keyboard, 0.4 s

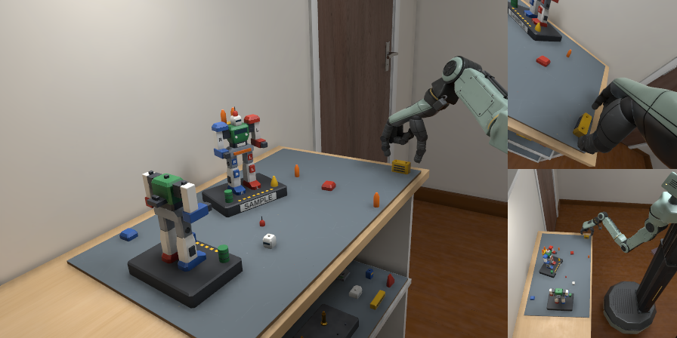R 386 413 1099, -3 100 2, -74 -4 67, 45, tips 19 12 149, 20 100 150, 7 53 90, -13 49 79. Base. Camera 476, -3 36 93, 100 8 0

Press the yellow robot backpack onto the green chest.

> f24 w1 x10 thumb 0 6 0 index 0 -6 0
